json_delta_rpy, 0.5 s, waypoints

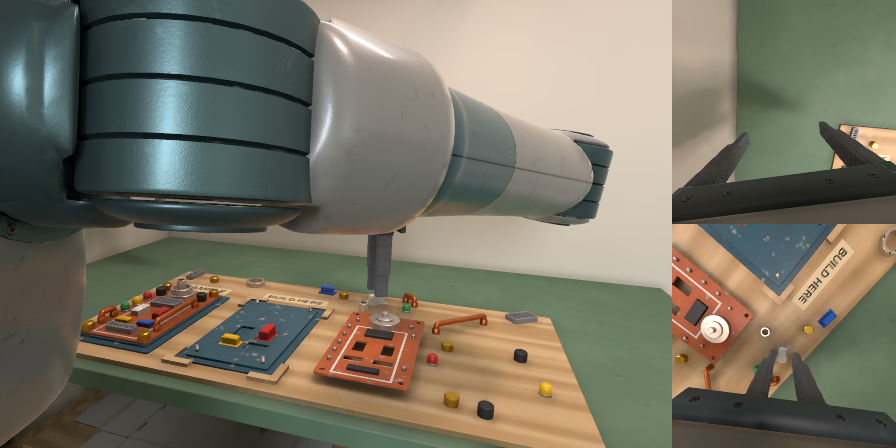R 671 -309 43, 0 0 -100, 92 39 0, 30. L 804 275 112, 0 0 -100, 8 -100 0, 128. Base. Camera -135 -332 328, 97 13 -20, 14 -99 3

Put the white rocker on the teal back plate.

{"right": {"position": {"x": -3.0, "y": -0.1, "z": -16.3}, "rotation": {"roll": 0.1, "pitch": -0.4, "yaw": -0.5}}, "left": {"position": {"x": 0.1, "y": -0.1, "z": -0.1}, "rotation": {"roll": -0.1, "pitch": 0.0, "yaw": 0.0}}}
